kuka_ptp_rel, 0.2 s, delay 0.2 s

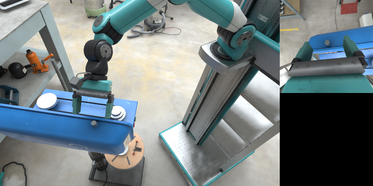R joints 13 50 78 -44 22 142, 851 -71 1181, 44 56 -71, 79 -62 0, 90. Torso joints 872. Camera 888 263 1669, -33 -53 -78, -87 49 3

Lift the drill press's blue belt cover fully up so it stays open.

PTP_REL {A1 2.08, A2 -2.58, A3 1.18, A4 -1.70, A5 1.71, A6 0.21}
GRIP(94.0)
